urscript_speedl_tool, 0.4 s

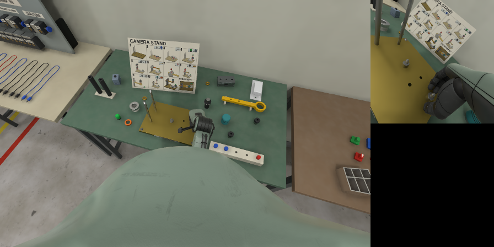R 47 846 459, -1 100 1, -6 -1 100, 34, tips 19 29 149, 31 83 150, 8 83 150, -13 50 73. Base. Camera 882, 0 87 49, 100 0 0

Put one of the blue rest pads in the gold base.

speedl(in_tool([-0.003, -0.005, -0.053, 0.00, 0.00, 0.00]), a=5)
rq_move(157)
set_thumb([0.000, -0.012, 0.002])
set_index([0.001, 0.013, 0.000])
set_middle([0.000, 0.015, 0.000])
set_ring([0.000, -0.004, 0.013])
set_base([0.000, 0.000, 0.000])
